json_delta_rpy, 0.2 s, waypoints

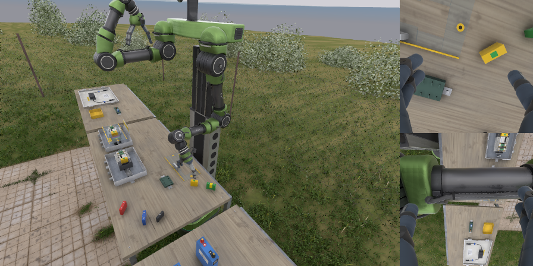R 241 -240 1632, 0 0 -100, 100 0 0, 126, tips 0 -75 146, 12 74 147, -12 74 147. L 278 274 985, -11 -3 -99, -8 100 -3, 112, tips 0 65 145, 12 -64 147, -12 -64 147. Base. Camera 814 943 1800, -58 -62 -54, -75 66 4

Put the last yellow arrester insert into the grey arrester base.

{"right": {"position": {"x": -0.1, "y": 0.1, "z": -0.1}}, "left": {"position": {"x": -22.0, "y": 36.7, "z": -7.9}, "rotation": {"roll": 0.2, "pitch": 1.0, "yaw": 18.2}, "thumb": {"thumb_x": 0.0, "thumb_y": 0.2, "thumb_z": -0.2}, "index": {"index_x": 0.0, "index_y": -0.4, "index_z": -0.1}, "middle": {"middle_x": 0.0, "middle_y": -0.4, "middle_z": -0.1}}}
